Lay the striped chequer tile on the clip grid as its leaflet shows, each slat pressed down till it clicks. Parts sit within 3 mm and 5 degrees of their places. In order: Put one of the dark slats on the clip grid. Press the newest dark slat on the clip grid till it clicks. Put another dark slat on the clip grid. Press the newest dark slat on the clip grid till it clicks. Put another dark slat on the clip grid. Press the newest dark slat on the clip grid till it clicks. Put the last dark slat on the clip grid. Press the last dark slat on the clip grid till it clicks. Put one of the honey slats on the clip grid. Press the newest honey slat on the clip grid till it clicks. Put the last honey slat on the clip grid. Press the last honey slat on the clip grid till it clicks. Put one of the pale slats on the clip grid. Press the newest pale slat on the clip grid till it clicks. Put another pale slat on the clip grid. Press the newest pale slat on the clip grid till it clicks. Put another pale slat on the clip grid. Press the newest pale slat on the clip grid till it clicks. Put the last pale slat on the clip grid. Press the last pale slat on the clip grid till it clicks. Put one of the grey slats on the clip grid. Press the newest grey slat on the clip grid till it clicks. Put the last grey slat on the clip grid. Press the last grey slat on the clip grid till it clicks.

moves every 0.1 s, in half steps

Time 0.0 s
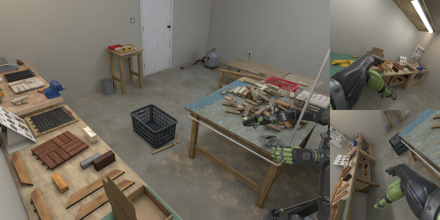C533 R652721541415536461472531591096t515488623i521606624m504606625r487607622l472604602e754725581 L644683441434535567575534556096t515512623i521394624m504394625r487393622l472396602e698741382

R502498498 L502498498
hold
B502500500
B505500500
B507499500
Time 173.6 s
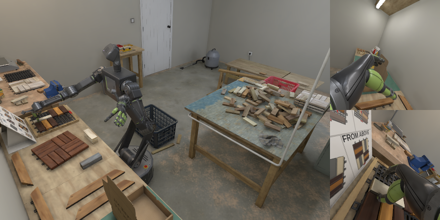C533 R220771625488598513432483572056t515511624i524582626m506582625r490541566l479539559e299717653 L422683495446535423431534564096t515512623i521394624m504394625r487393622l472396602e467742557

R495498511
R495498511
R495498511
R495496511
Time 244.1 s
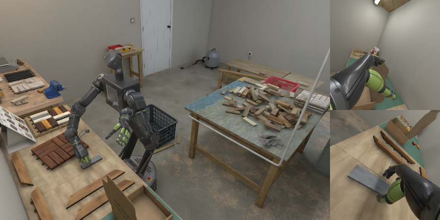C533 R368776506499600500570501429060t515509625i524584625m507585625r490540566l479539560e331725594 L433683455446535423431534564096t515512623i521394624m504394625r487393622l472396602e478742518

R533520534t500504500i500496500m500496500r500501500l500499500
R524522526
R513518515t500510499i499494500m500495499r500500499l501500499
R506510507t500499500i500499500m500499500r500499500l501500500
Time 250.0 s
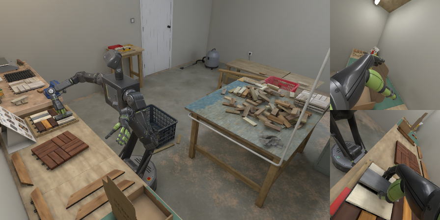C533 R273769639500600500569500428042t515518624i524575626m507575625r490543556l478541551e312699693 L433683456446535423431534564096t515512623i521394624m504394625r487393622l472396602e478742518

R499506497500502500500
R500512500
R502514501t501514498i499493499m499493498
R502508501t500505500i500498500m500498500
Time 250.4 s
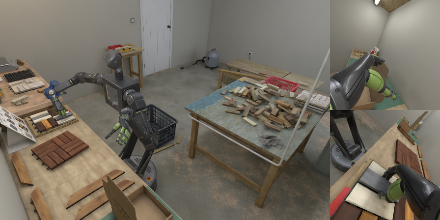C533 R273772638500600500568500427042t515518625i523575626m506575625r490543556l478541551e312700692 L433683456446535423431534564096t515512623i521394624m504394625r487393622l472396602e478742518

Rt500499500i500501500m500501500
Rt500497500i500503500m500503500
Rt500496500i500505500m500505500
Rt500494500i500506500m500506500r500500503l500500503
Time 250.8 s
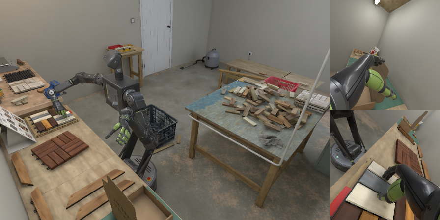C533 R273772639500600500568500427051t515514625i524579626m506579626r490543556l478541551e312700692 L433683456446535423431534564096t515512623i521394624m504394625r487393622l472396602e478742518

Rt500497500m500504500r500499504l500499503
Ri500502500r500498507l501498506
R503496499r500499504
R503488499r500501503l500500503
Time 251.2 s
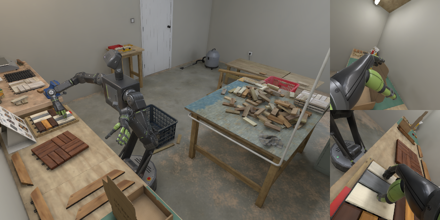C533 R273772638500600500568500427056t515511625i524582626m506582626r490541563l479539557e312700692 L433683456446535423431534564096t515512623i521394624m504394625r487393622l472396602e478742518

R503478499498500499500r500500502l500500502
R510478491491500491500r500500502
R520486480483500484500
R524496476483500484500r500499501l501500501
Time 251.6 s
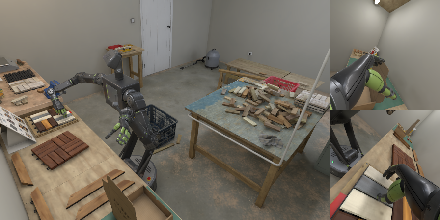C533 R276768635508599492568488428056t515511625i524582626m506582626r490541565l478539559e312700692 L433683456446535423431534564096t515512623i521394624m504394625r487393622l472396602e478742518

R522498475488500488500
R516498483r500499501
hold
R502496501498500499500
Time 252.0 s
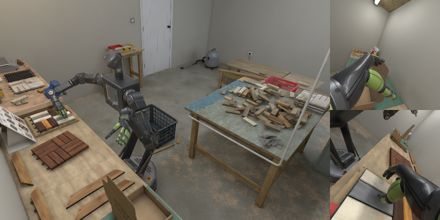C533 R278768632512599488567483428056t515511625i524582626m506582626r490540566l479539560e312702692 L433683456446535423431534564096t515512623i521394624m504394625r487393622l472396602e478742518

hold
R502498501
hold
hold
R502506501
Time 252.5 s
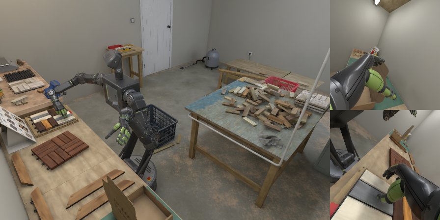C533 R278768632512598487567482428056t515511625i524582626m506582626r490540566l479539560e312702692 L433683456446535423431534564096t515512623i521394624m504394625r487393622l472396602e478742518

R503520499
R501524498
R501518498
R503520499
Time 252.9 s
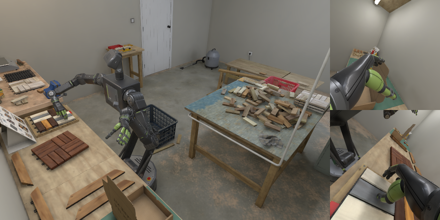C533 R278771632511599488567484428055t516512624i524582626m506582626r490540566l479539560e311703691 L433683456446535423431534564096t515512623i521394624m504394625r487393622l472396602e478742518

R503524499
R502524501
R502526501t499499500
R503528499
